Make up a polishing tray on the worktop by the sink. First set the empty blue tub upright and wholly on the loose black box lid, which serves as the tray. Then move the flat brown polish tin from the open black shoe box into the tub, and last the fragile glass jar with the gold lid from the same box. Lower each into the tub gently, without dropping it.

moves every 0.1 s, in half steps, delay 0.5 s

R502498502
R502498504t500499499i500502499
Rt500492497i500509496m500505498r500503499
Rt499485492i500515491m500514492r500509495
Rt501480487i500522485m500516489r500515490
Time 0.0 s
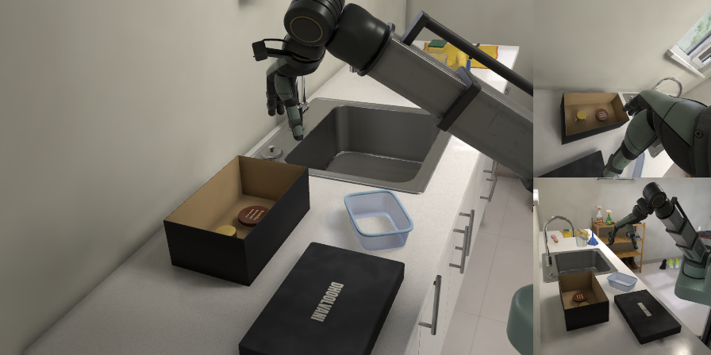C529 R504596470500600500468500595096t515488623i521606624m504606625r487607622e537560444

Rt501483487m500515488r500517488
Rt499491492i500510491m500509492r500511491
Rt500495495i500504495m500508493r500508494
Rt500498497m500505496r500506495
Rt500500499i500500501m500501500r500502499
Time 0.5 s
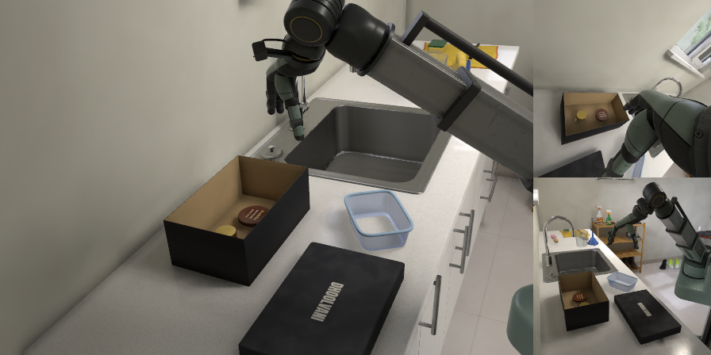C529 R504596470500600500468500595096t515481620i521613621m504612623r487610620e537560444

R506502505500498500500t500505505i500496504m500496504r500495504
R511510509500494500500t500505505
R522524518500484500500t500504504i500494504m500495504
R535540529500474500500t500502502i500499501m500499500
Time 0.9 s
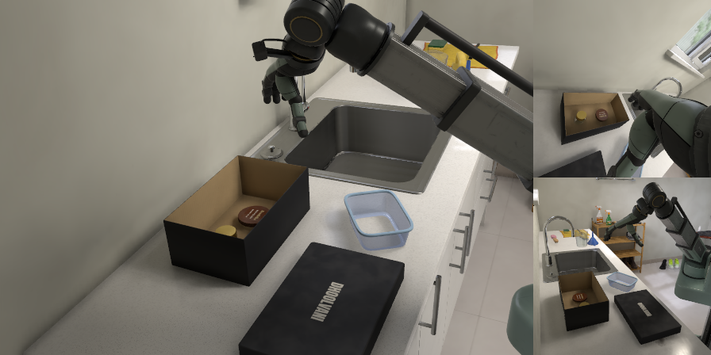C529 R504596470500600500468500595096t515465608i521629608m504627610r487626608e537560444

R547556538500464500500t500504502i500497502m500498501
R558568545500458500500t500499499i500499501m500498501
R562574549500454502500t500501500i500499500m500501500
R565578551498452502500t500505503i500497502m500499501
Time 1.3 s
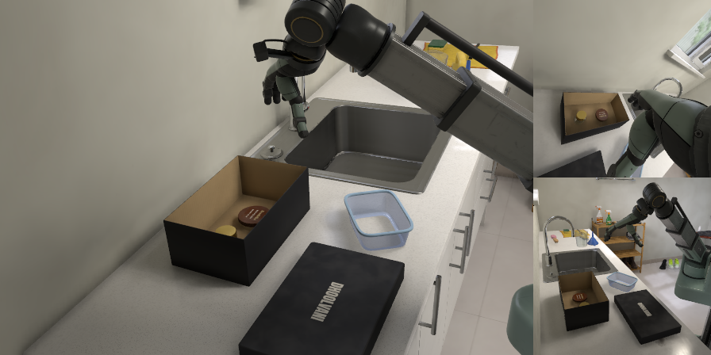C529 R504597471500600500468500595096t515468611i521626610m504626612r487625610e537560444

R567578550498450502500t500500501i500500501
R567578550500450500500t500501500i500500501
R567578552500452500500t500505503i500497502m500497502
R567580554500454500500t500499500i500500499m500500501
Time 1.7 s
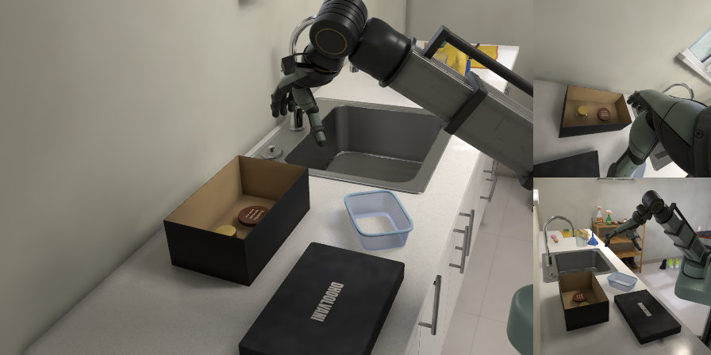C529 R512606476501600500449500586096t515470612i521623613m504623614r487624611e551571453

R569586556500456500500t500498499i500501499m500501500
R575592560500456500500
R577598560500456500500
R578598562500456502500
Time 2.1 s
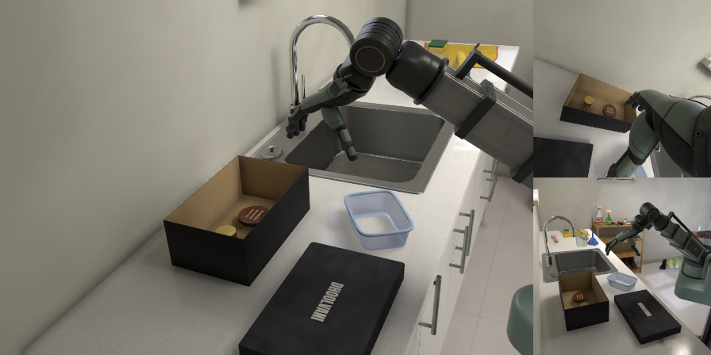C529 R521618483500600500430500571096t515472614i521622614m504623614r487624611e563580461

R573596558500454502500
R567590552500454502500
R558582543500452500500
R547572536502452500500
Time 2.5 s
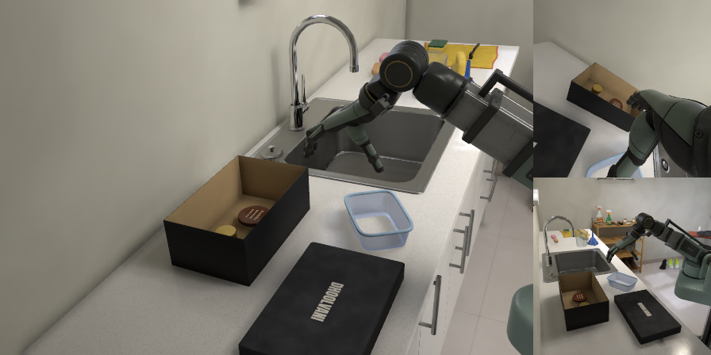C529 R531632492500600500414500551096t515471614i521622613m504623615r487624611e577593472

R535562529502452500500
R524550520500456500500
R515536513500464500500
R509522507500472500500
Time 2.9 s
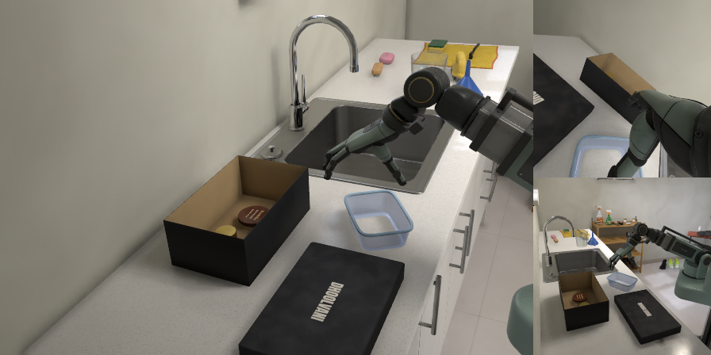C529 R543648501500600499404500527096t515471613i521623613m504623615r487624611e590606483

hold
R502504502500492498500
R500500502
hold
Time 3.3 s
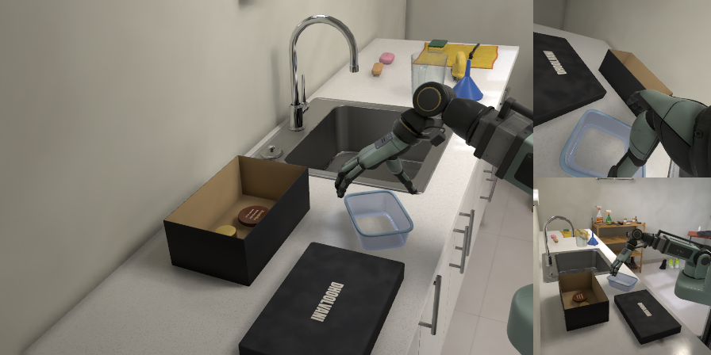C529 R550659506499600500400499501096t515471613i521623613m504623615r487624611e595615493

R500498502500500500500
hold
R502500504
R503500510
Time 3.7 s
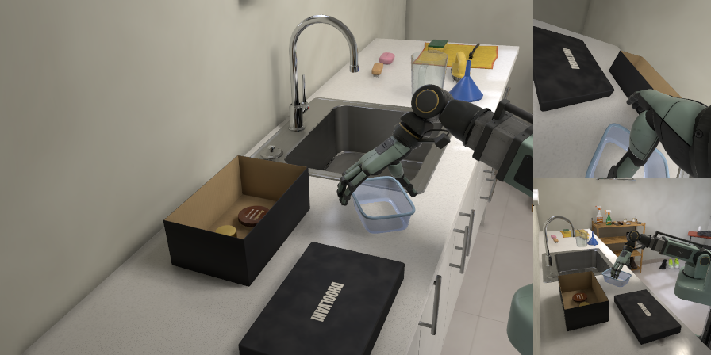C529 R551662507499600500401499488096t515471613i521623613m504623615r487624611e595617496

R506500522
R512498541
R515498561
R520500573
R518500573
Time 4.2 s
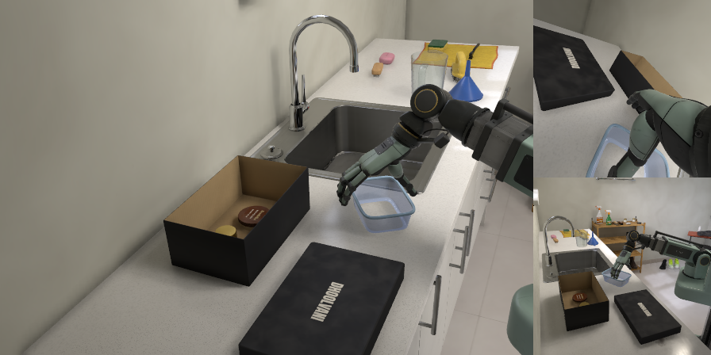C529 R551662507500600500401500488096t515471613i521623613m504623615r487624611e594617496

R515500559
R512498543
R508498523500500500500
R505498512
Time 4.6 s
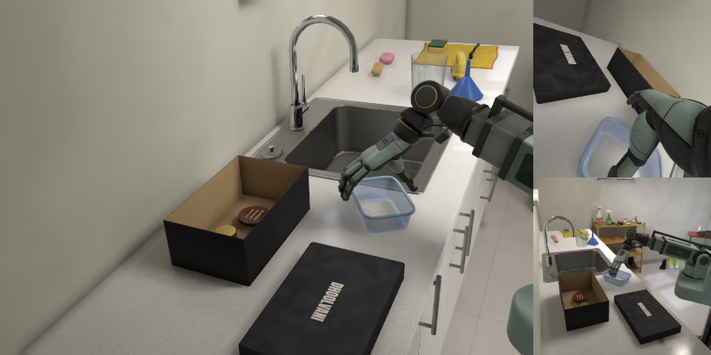C529 R552662513500600500401500488096t515471613i521623613m504623615r487624611e595617501

hold
hold
hold
hold
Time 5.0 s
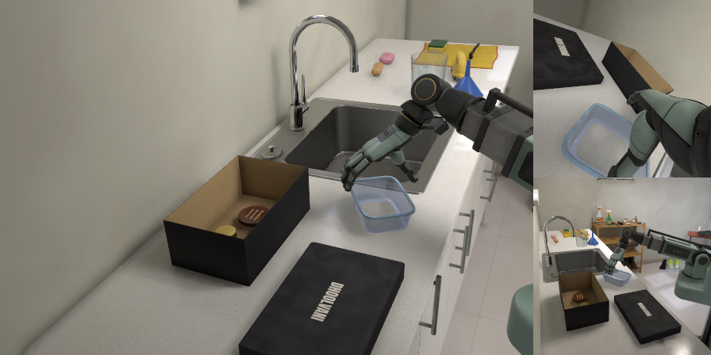C529 R555662523500600500401500488096t515471613i521623613m504623615r487624611e597617510

hold
R500498502
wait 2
R502500502
R502510502
R502522500
R500540500
R500550500t500502501i500498501m500498501r500498501
R500550502t500505503i500495504m500494504r500495504
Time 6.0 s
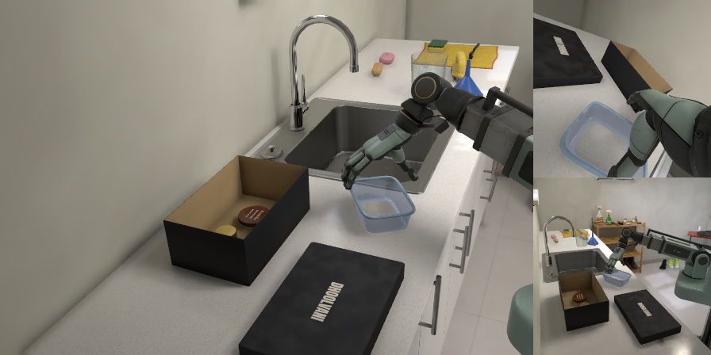C529 R555662523500600500401500488096t515471613i521623613m504623615r487624611e597617511

R500538502t500509505i500492506r500492506
R500522502t500508505i500496503m500495503r500496503
R502510500t500504502i500495503m500495503r500495503
Rt500495497i500498501m501500500r500495503
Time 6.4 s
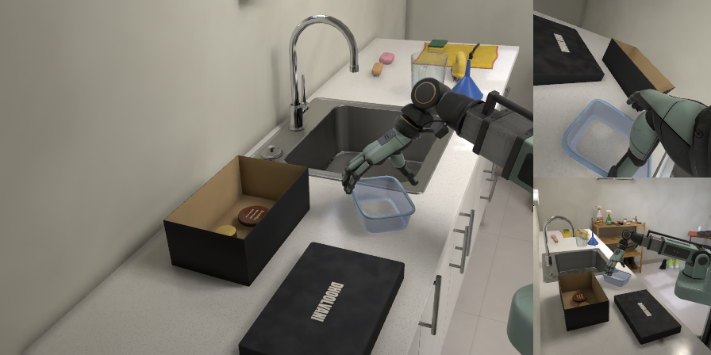C529 R555667523500600500401500488096t515471613i521622613m504623615r487623611e597621511

Rt500498498i500495502m500500499
Rt500504501i500495502m500499499
Rt500507503i500495502
Rt500507503i500494503m500497502r500498501
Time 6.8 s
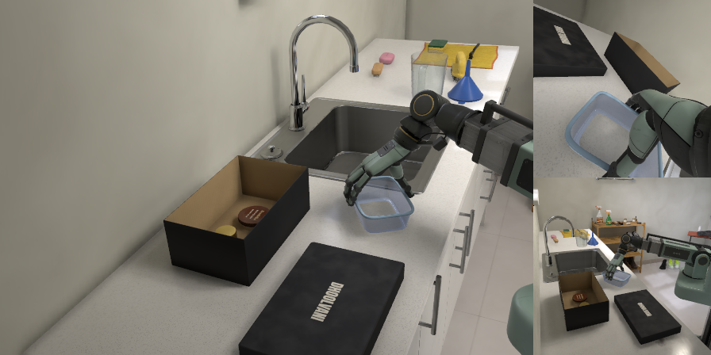C529 R555672523500600500401500488096t515478617i521617618m504617619r487617616e597625510

Rt500506502i500492503m500497502r500497501
Rt499505502i500491504m500497502
Rr500497501
Ri500491504m500498501
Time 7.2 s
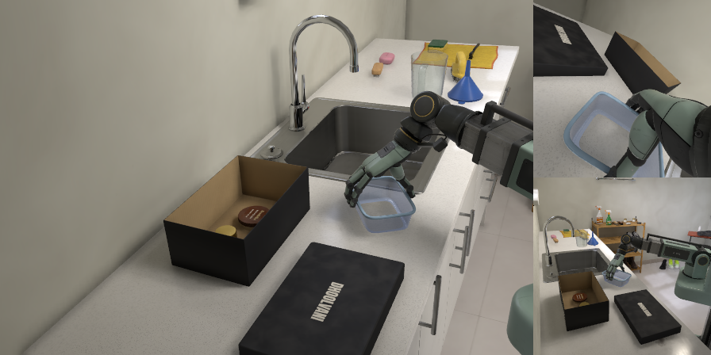C529 R555672523500600500401500488096t515477616i521614619m504615619r487613618e597625510

R500500502
R500494502
R500482502
R500462502
R500440500500502500500
R492430483500510500500
R478436454500522500500
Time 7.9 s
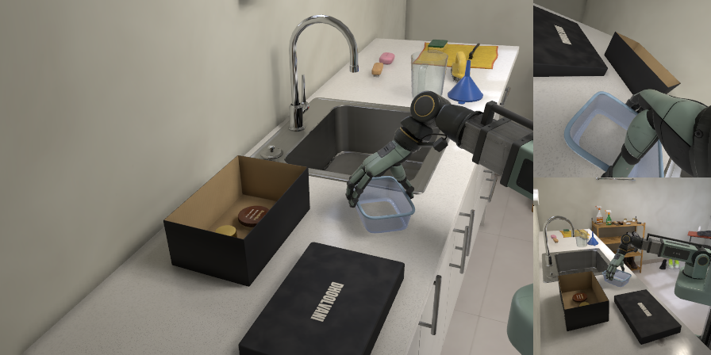C529 R555672523500600500401500488096t516479618i521614620m504612621r487612619e597625510

R463450421500530500500
R451466396500532500500
R446480382500528500500
R443488376500522500500t498504501r500497501
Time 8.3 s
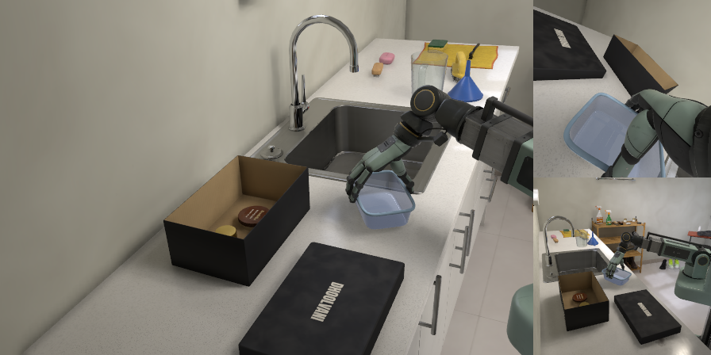C529 R555666523500600500401500489096t516479618i521613620m504612621r487612619e597619510

R441494375500518502500
R441494375500518502500
R441496375498518502500
R441498375498520500500
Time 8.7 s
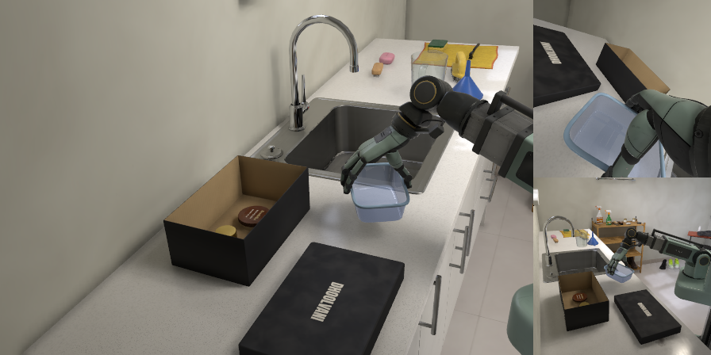C529 R549658510500600500400500504096t516479618i521613620m504612621r487612619e593614493

R441498375498522500500
R441498375500524502500
R441498375500524502500
R443498374498524502500
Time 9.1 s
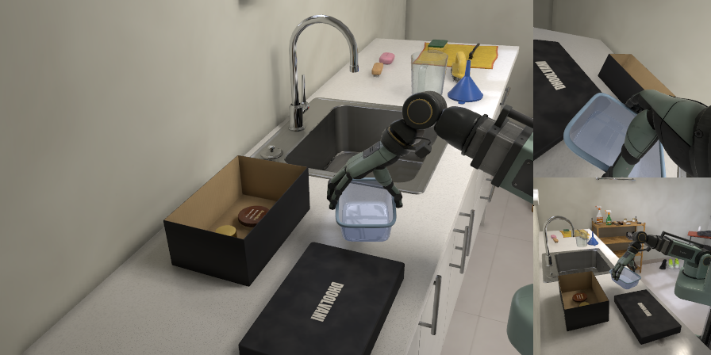C529 R540657493500600501401500514096t515479618i521613620m504612621r487612619e588614479

R443498378498524500500t500503501i499492503r501496501
R448498388498522500500
R456498407498518500500
R468498432498514502500
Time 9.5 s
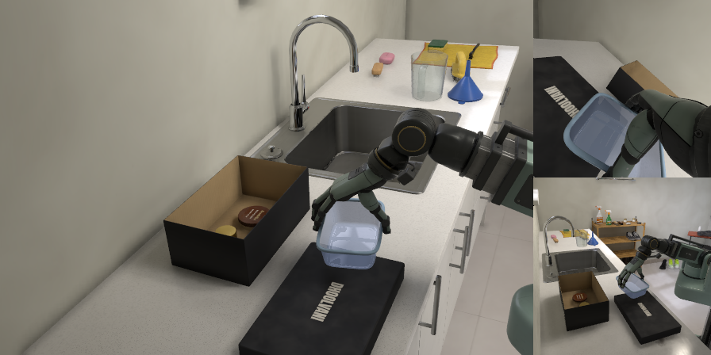C529 R531657472501600500403501526096t515479618i521613620m504612621r487612619e580614461

R480498458
hold
hold
hold
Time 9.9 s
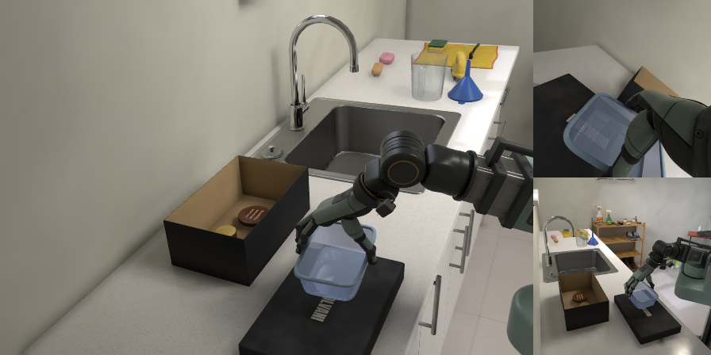C529 R521657452501600501408500539096t516479618i521613620m504612621r488611619e572614443

hold
hold
hold
R502498504t498504501r500497501
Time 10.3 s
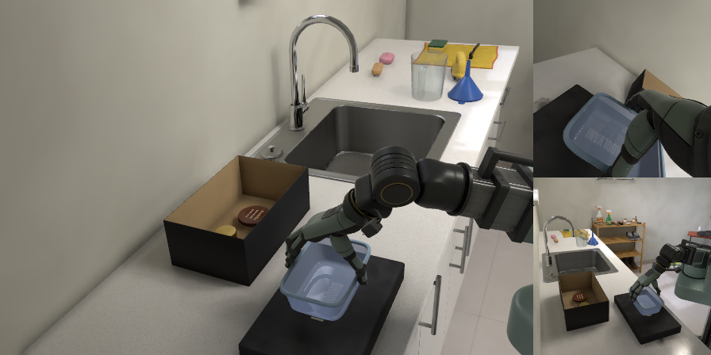C529 R517657443500600500410500545096t516479618i521613620m504611621r488611619e567613434

R503498506
hold
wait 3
R502506502
R500516500
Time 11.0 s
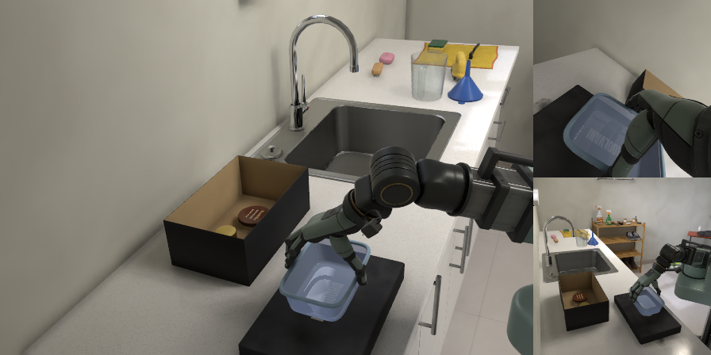C529 R517657443500600500410500544096t516479618i521613620m504611621r488611619e567614434

R500526500
R500528500
R502526502
R502520502500498500500t499503502i500495502
Rt499501500i500498500r500499500
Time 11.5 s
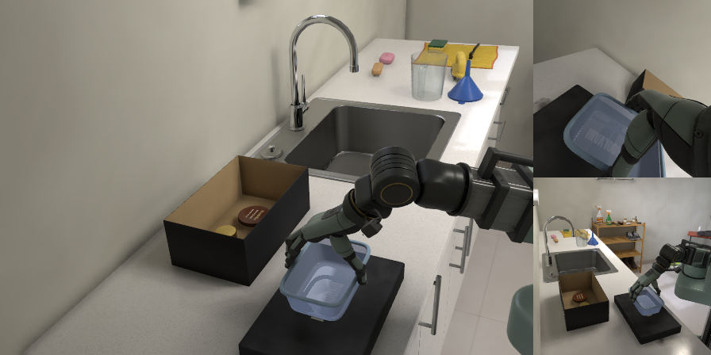C529 R517658443500600500410500544096t516479618i521613620m504612621r488611619e567614434

Rt501500500i500501500m500501500r500501500
Rt498500500i500501500r500501499
Rt500499499m500501499r500501499
Rt500498499i500499500m500501499r500501499
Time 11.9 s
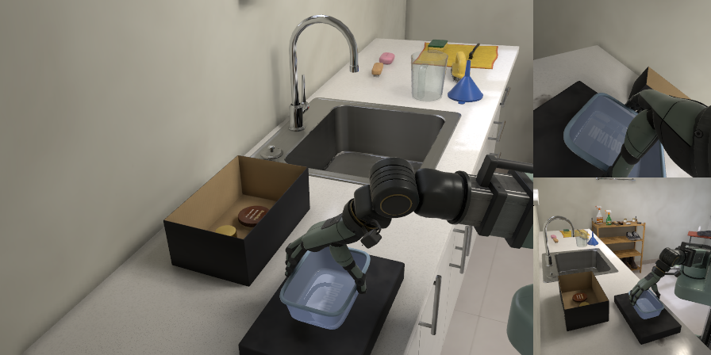C529 R517663442500600500410500544096t516479618i521613620m504611621r488611619e568618434

Rt502497497i500501498m500503497r500503498
Rt502495496i500507494m500507496r500508495
Rt499495496i500507494m500507496
Rt498497498i500504497
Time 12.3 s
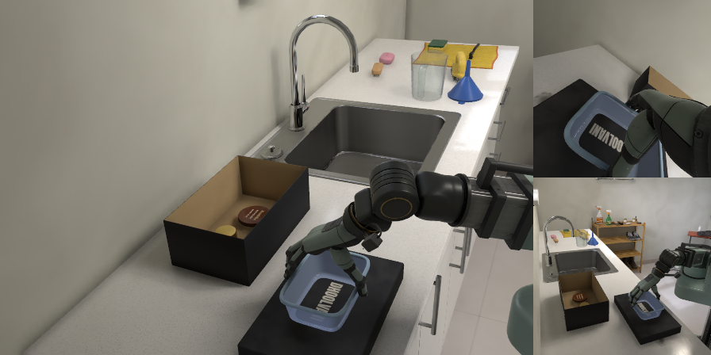C529 R517663442500600500410500544096t516477617i521616619m504613621r487613618e568618434

Rt500499500
Ri500499501
Rt500501501i500499501m500501500
hold
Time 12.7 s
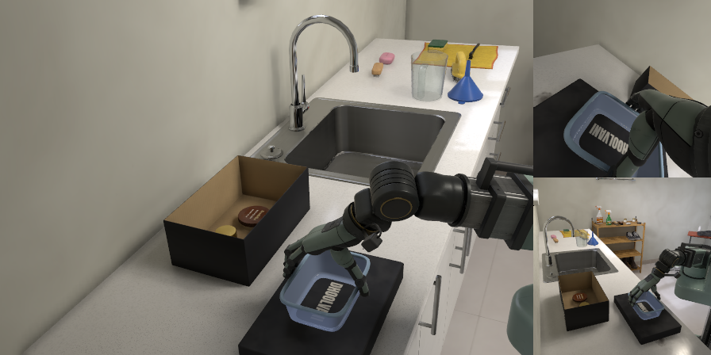C529 R517663442500600500410500544096t516474615i521620615m504618618r487618614e568618434

hold
hold
R500486504
R500470504500502500500t500501501i500498502m500498502r500498501
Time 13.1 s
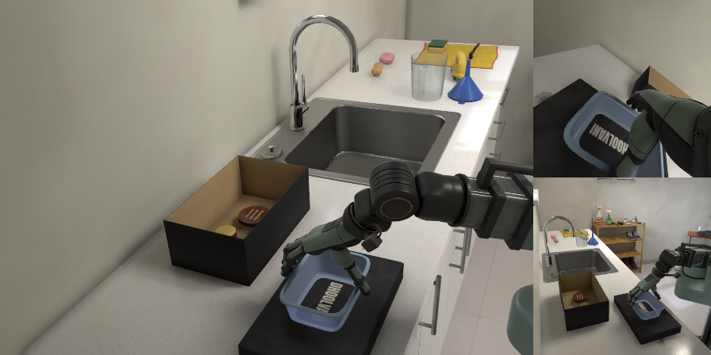C529 R517663442500600500410500544096t515472614i521622614m504621616r487621612e568618434

R499444506500506500500t500505503i500494504m500494504r500495504
R497424514500514500500t500508505i500491506m500491506r500492506
R485410539500524500500t500511506i500489506m500489506r500490507
R474410569500532500500t500509505i500492505m500494503r500494503
R460430600500534500500m500495503r500494503
R452454621500532500500t500504502i500496502m500496502r500496502
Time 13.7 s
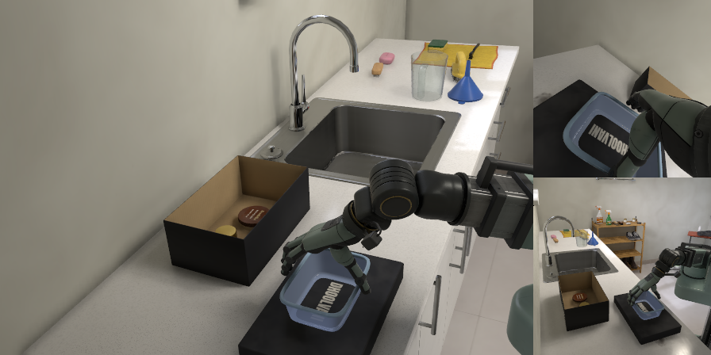C529 R516662443500600500410500544096t515473614i521621615m504621616r487621613e567617434

R449476631500530500500i500498501m500499500
R445490635500528500500t500508502i500495502m500498500
R445496635500528500500t500501500i501500500m500500501
R445498635502528500500t500503501i500498501m500498501
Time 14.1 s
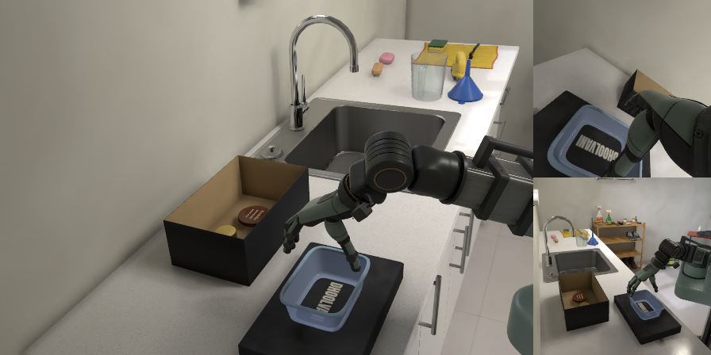C529 R515649447500600500415500553096t515483621i521610622m504610623r487611620e564607436

R446498637502530500500t500505502i500497501m500497501
R446500637502530500500t500499500i500501500m500499500r500499500
R446500637502530500500t500496499i500502499
R447500635500528500500m500501500
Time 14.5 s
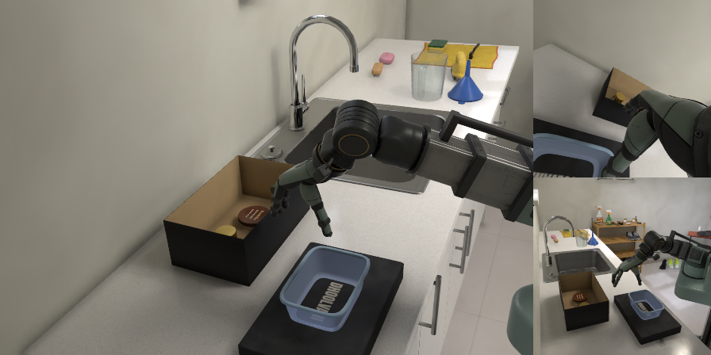C529 R506643467500600499426500567096t515489623i521606624m504607624r487607622e553601448

R447508633500530500500m500501500r500501500
R449520631500532502500r500501500
R454548616502536502500
R462578598502536500500
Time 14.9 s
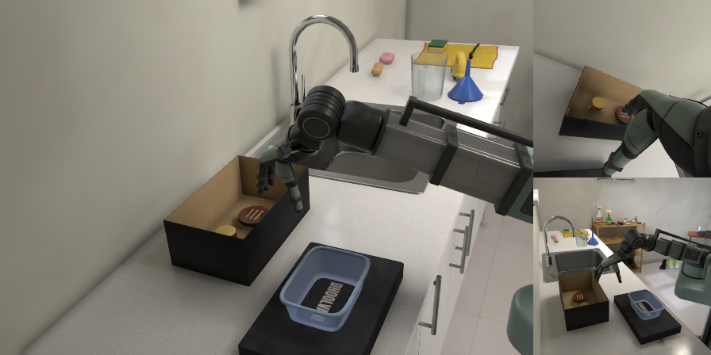C529 R497643488501600500438501578096t515493625i521603625m504605625r487607622e541600464

R474600569502534500500
R486606541502530500500
R496590518502522500500
R501564508500514500500
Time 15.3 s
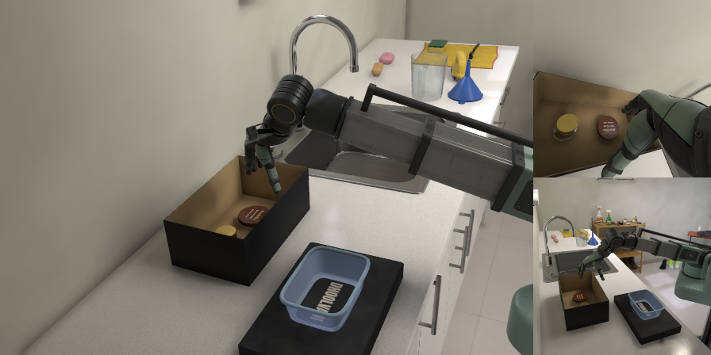C529 R489645510501600499452501588096t515488623i521602626m504606625r487607622e528601480

R502534502500508500500
hold
hold
hold
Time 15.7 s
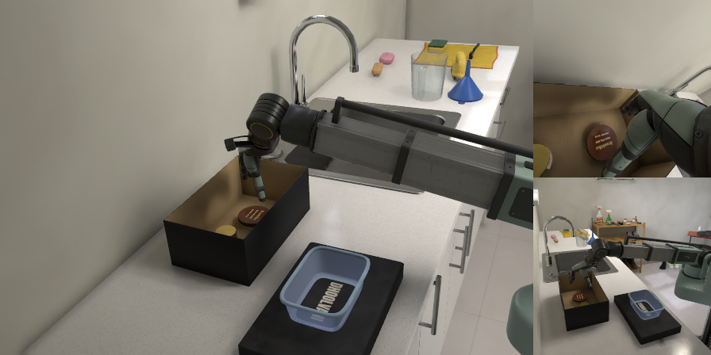C529 R483659523500600500469501595096t515488623i521602626m504606625r487607622e518612489

hold
hold
R500498500
hold
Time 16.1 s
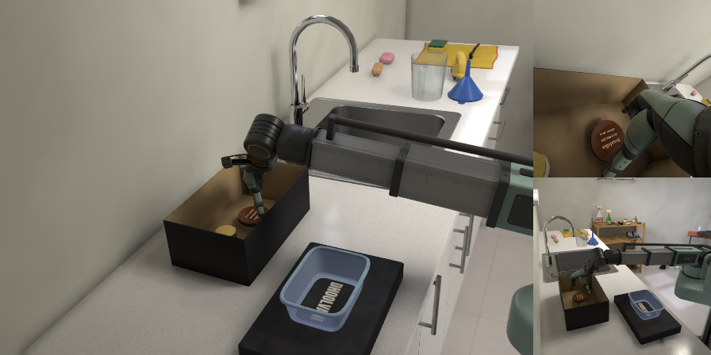C529 R483667524501600500476500597096t515488623i521602626m504606625r487607622e516620489

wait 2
Ri501504499r500492501
Ri502504499m501500500r500462496
Ri503504499m502500500r502437471
Rr502446450
Rr503473454
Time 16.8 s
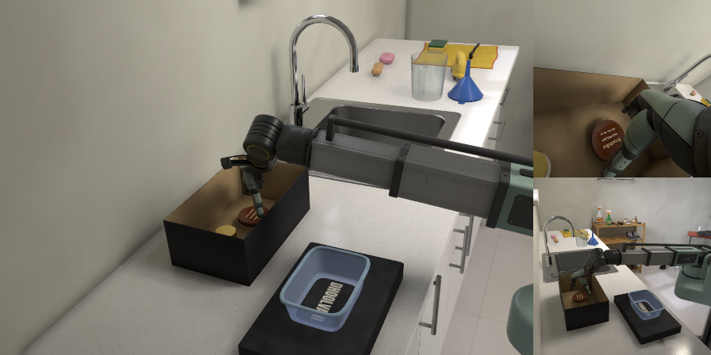C529 R483667524501600500476500597096t515488623i521602626m504606625r487607622e516620489

Rr501495473
hold
Rr500501495
R502504500t500504501i500497501m500497500
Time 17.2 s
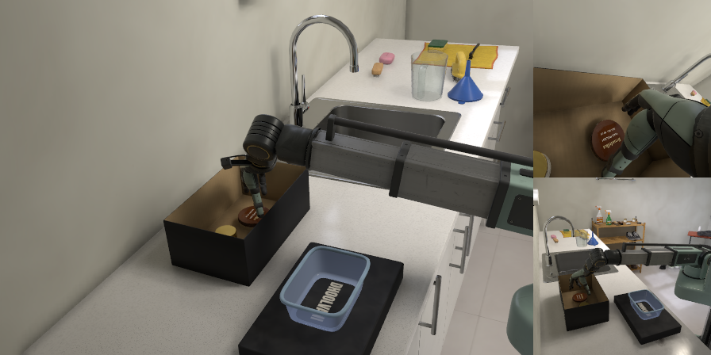C529 R483667524501600500476500597096t515488623i523605624m505606625r488553606e516620489

R502514500500500502500t500505501i500495501m500495500r500500499
R502528500t500504501m500495500
R500542502t500503501i500497500m501500500
R500544502t500507501i500498500m500498500r500500499
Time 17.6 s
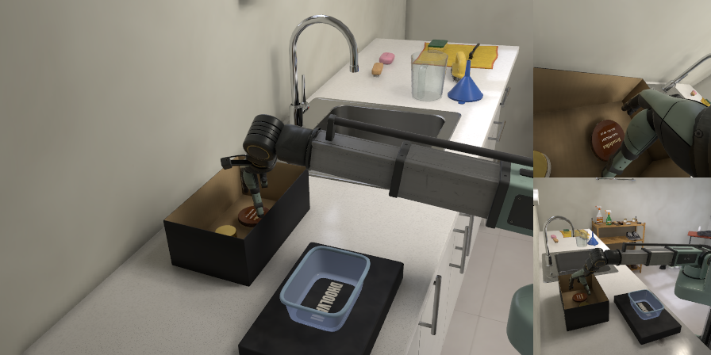C529 R483667524501600500476500597096t515487623i524606624m506606625r490540568e516620489

R500540502t500502500r500501500
R502526502t500504500i500496500m500494500r500501500
R502514502t500503499i500495500m500492500r500500501
Rt500504500i500495500m500495500
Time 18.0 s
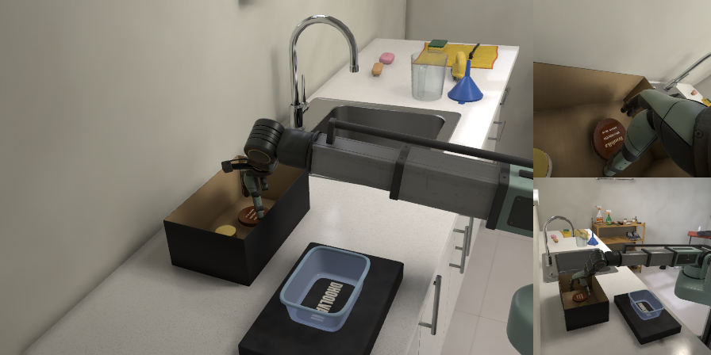C529 R483671523500600500476500597094t515492624i524600625m506602625r490540566e516623488

Rt500504500i500495500m500495500
Rt500505500i500495500m500495500
Ri500495500m500495500
Rt500499500i500501500m500495500
